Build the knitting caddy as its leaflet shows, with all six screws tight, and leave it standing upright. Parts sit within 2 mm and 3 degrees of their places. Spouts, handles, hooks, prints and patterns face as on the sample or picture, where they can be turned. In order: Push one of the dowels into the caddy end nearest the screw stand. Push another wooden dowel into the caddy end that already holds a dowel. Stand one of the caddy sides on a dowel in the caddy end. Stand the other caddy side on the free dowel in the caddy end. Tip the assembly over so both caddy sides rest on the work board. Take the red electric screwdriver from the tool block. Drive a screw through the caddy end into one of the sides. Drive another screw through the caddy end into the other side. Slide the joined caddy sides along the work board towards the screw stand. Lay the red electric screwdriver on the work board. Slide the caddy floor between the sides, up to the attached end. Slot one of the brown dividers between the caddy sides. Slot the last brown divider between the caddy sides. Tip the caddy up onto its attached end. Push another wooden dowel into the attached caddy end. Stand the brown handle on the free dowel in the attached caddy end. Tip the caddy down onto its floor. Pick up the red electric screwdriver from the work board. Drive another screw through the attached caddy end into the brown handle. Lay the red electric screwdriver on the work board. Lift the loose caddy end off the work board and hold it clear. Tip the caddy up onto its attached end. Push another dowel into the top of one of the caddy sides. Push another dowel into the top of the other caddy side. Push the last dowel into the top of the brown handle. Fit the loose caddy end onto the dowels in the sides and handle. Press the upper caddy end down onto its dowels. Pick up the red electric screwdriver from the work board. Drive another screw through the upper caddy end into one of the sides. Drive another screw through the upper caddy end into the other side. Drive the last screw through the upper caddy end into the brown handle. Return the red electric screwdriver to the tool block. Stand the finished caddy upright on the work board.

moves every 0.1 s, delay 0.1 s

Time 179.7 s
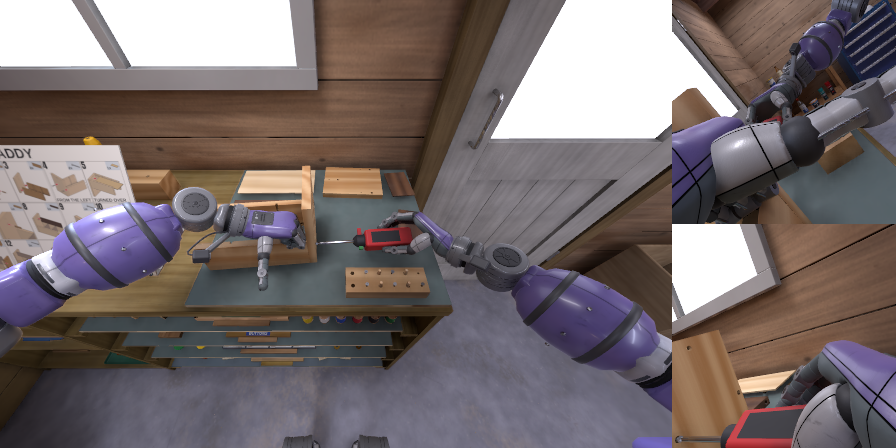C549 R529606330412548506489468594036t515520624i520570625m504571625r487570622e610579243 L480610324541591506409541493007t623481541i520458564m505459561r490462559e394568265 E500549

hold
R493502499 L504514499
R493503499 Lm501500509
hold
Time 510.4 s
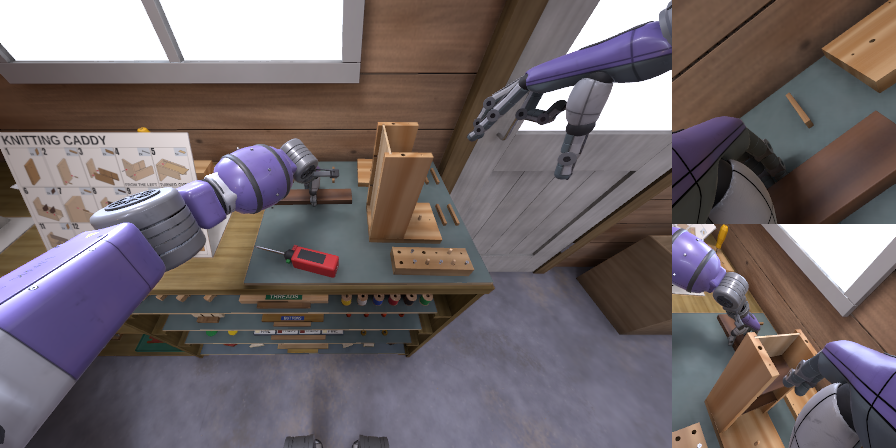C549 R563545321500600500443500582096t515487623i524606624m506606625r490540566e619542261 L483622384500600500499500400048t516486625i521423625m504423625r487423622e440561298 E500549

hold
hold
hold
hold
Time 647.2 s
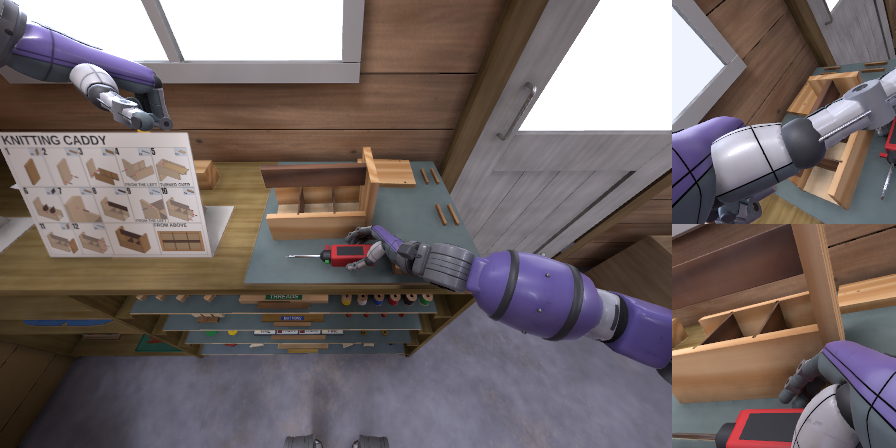C549 R509616327423563500502503600062t515508624i521586625m504585625r488586621e607571261 L440545321500600500443500418005t623481542i524455557m502467562r490462559e380533255 E500549

R502472499500499499500
R505462499500498498500
R512458499502496494500
R518459498503494491500e515459504
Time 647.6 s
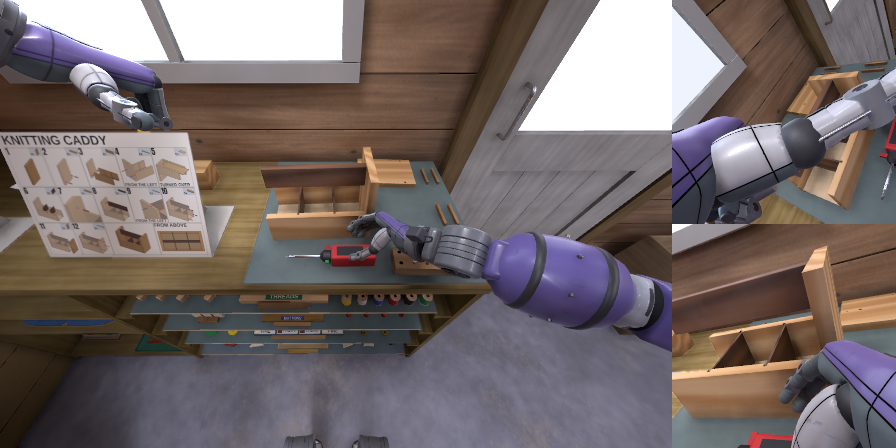C549 R512602326426567499500501600062t515508624i521586625m504585625r488586621e612562263 L440545321500600500443500418005t623481542i524455557m502467562r490462559e380533255 E500549

R524462498504491488500
R527465498504490487500
R529465498504490486500
R529466497504490486500
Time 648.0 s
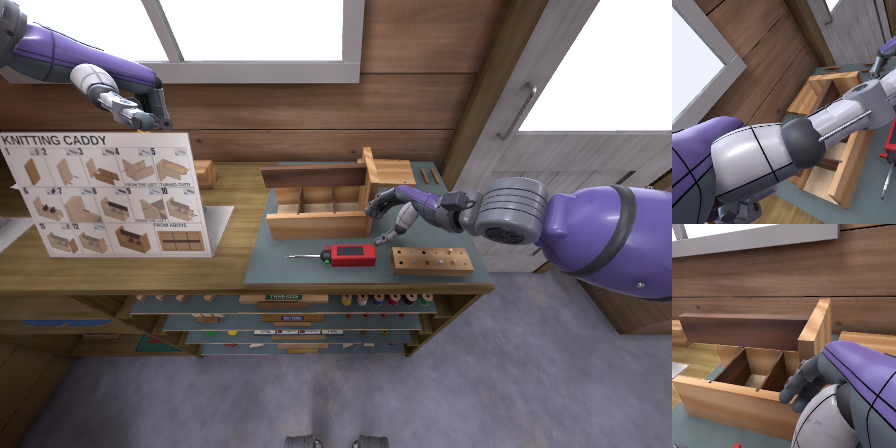C549 R524587326440580495486496599062t515509624i521586625m504585625r488586621e618545261 L440545321500600500443500418005t623481542i524455557m502467562r490462559e380533255 E500549

R528467497504489486500
R529465497505489486500
R529466497505490486500
R529466496505490485500
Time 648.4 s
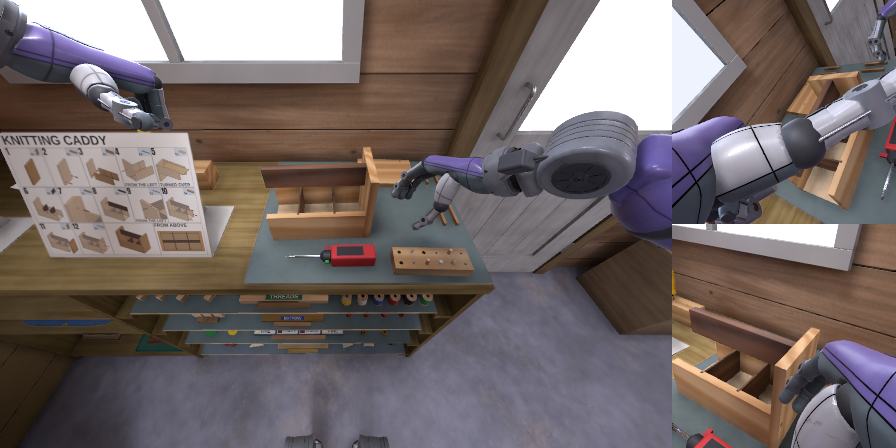C549 R537572324459591493471494595062t515509624i521586625m504585625r488586621e622536255 L440545321500600500443500418005t623481542i524455557m502467562r490462559e380533255 E500549

R528467496504490486500
R528467497504490486500
R528467497504489486500
R528468497504490486500
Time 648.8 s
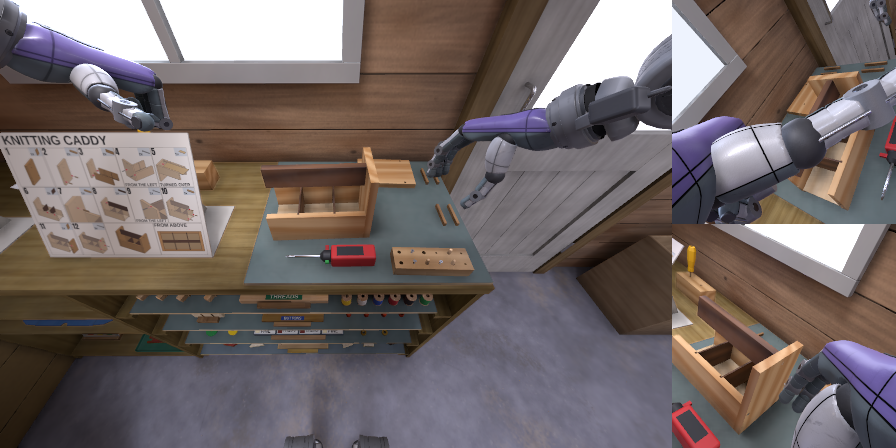C549 R550558323479598495455495589062t515509624i521586625m504585625r488586621e623531252 L440545321500600500443500418005t623481542i524455557m502467562r490462559e380533255 E500549

R527469497504490486500
R524472497504491487500
R518479498503494491500
R512487499502496494500
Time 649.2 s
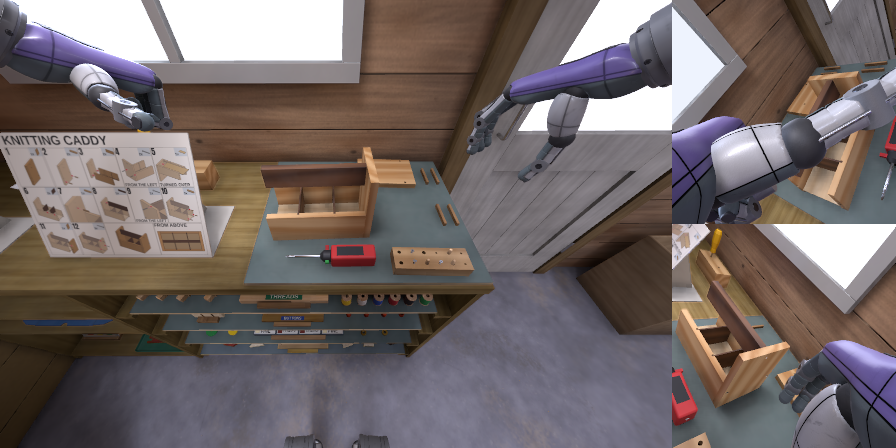C549 R561547322497600499444499583062t515509624i521586625m504585625r488586621e623528252 L440545321500600500443500418005t623481542i524455557m502467562r490462559e380533255 E500549

R506493500
hold
hold
hold
B501498504
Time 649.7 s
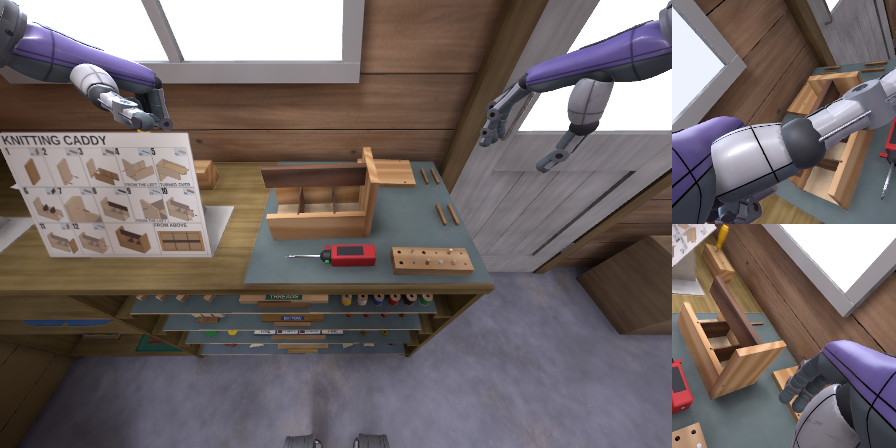C549 R562545322500600500442500582062t515509624i521586625m504585625r488586621e623528252 L440545321500600500443500418005t623481542i524455557m502467562r490462559e380533255 E500549

B504493517
R501501500 B509485535
B514479551
B516474560
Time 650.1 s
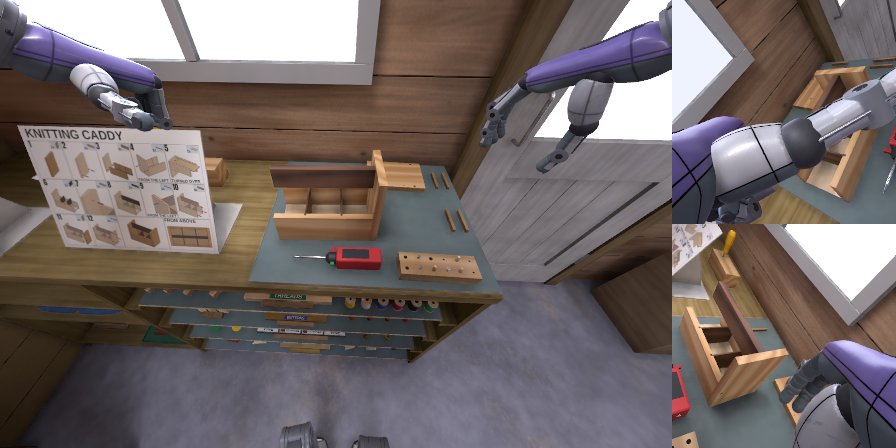C549 R563545321500600500443500582062t515509624i521586625m504585625r488586621e623528253 L440545321500600500443500418005t623481542i524455557m502467562r490462559e380533256 E500549

B517473564
B517474563
B515478555
B511483541
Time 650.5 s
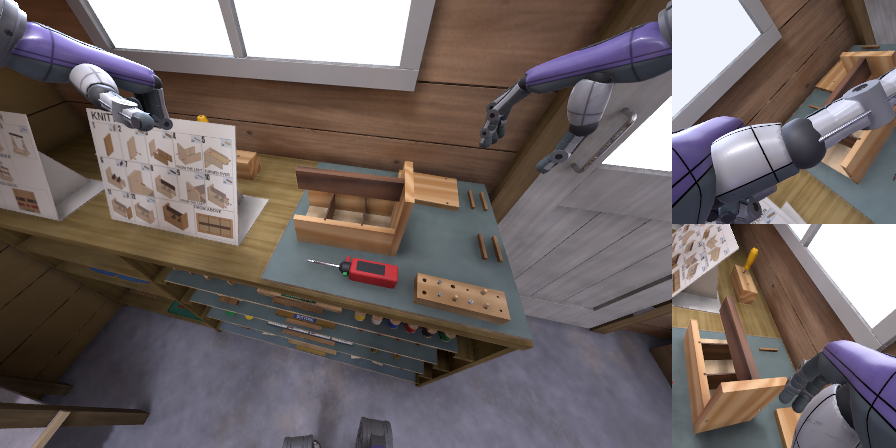C549 R562545321500600500442500582062t515509624i521586625m504585625r488586621e622528252 L440545321500600500443500418005t623481542i524455557m502467562r490462559e380533255 E500549

B506490524
B502496511
B501494514
B503486530
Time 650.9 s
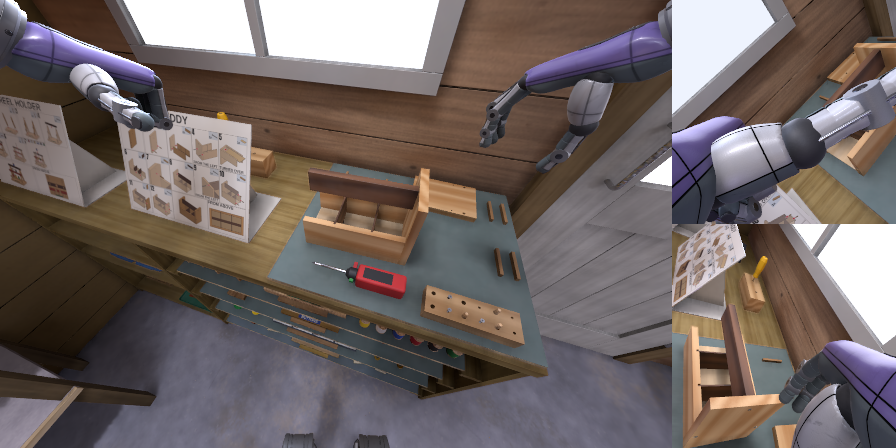C549 R563545321500600500443500582062t515509624i521586625m504585625r488586621e623528252 L440545321500600500443500418005t623481542i524455557m502467562r490462559e381533256 E500549

B505477547
B507472559
B508470562
B507470562
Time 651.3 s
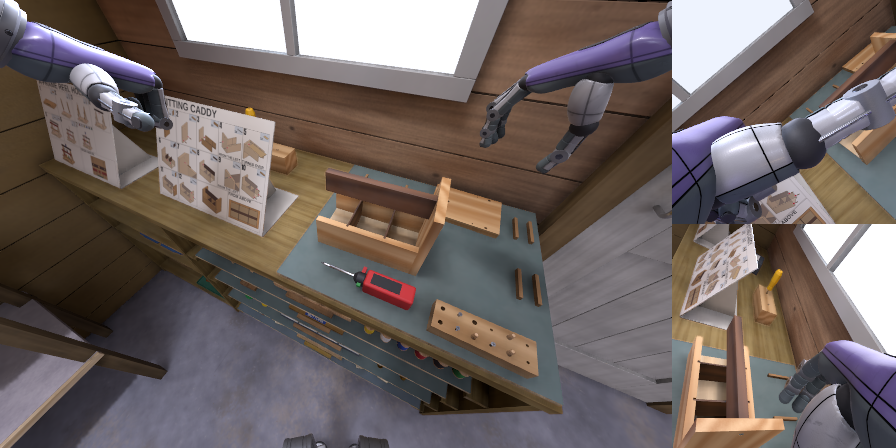C549 R562545322500600500443500582062t515509624i521586625m504585625r488586621e622528252 L440545321500600500443500418005t623481542i524455557m502467562r490462559e379533255 E500549

B506473557
B505479545
B504487528
B502495511
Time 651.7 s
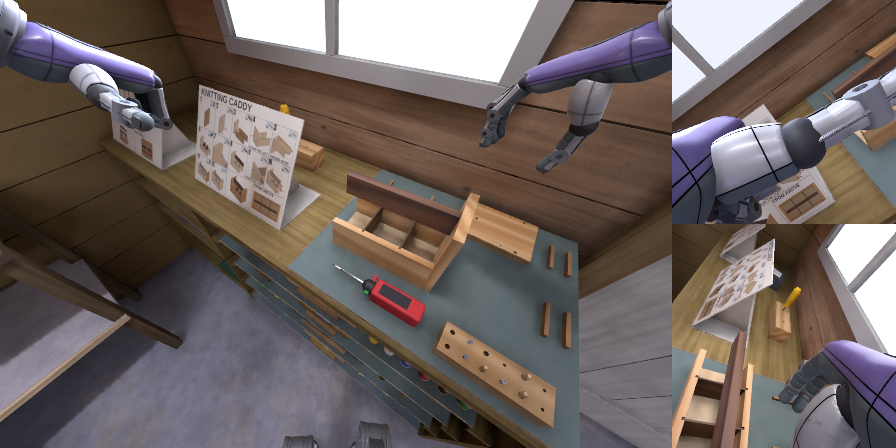C549 R562545321500600500442500582062t515509624i521586625m504585625r488586621e622528252 L440545321500600500443500418005t623481542i524455557m502467562r490462559e379533255 E500549

hold
hold
hold
hold
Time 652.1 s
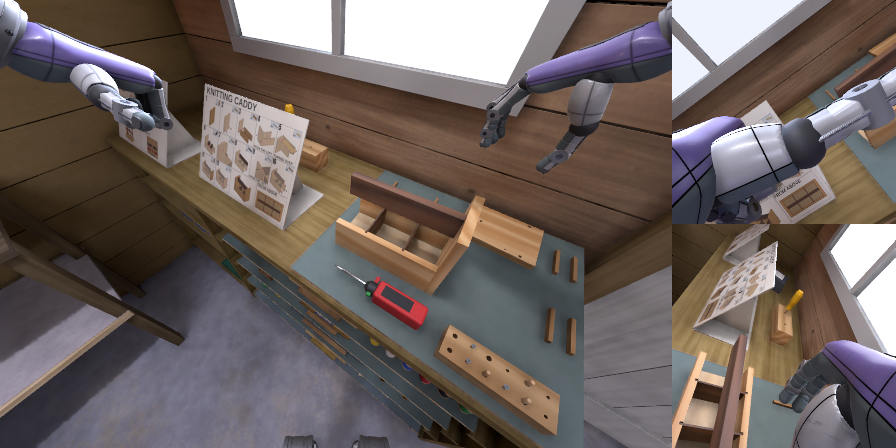C549 R563545321500600500443500582062t515509624i521586625m504585625r488586621e623528252 L440545321500600500443500418005t623481542i524455557m502467562r490462559e380533256 E500549

hold
hold
hold
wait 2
E490500
